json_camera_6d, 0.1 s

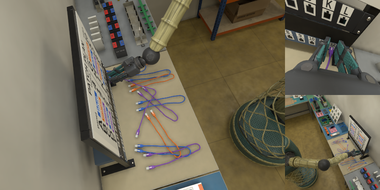R -154 -92 981, -85 43 31, -25 -85 47, 25. Base. Camera 1757, -12 -46 -88
{"arm": {"position": [-0.154, -0.092, 0.981], "rotation": [-0.462, -0.321, -0.827, -0.252, -0.847, 0.469], "gripper": 0.025}, "base": [0.000, 0.000, 0.000]}

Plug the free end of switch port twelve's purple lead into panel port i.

{"arm": {"position": [-0.149, -0.096, 0.978], "rotation": [-0.462, -0.321, -0.827, -0.252, -0.846, 0.469], "gripper": 0.025}, "base": [0.000, 0.000, 0.000]}
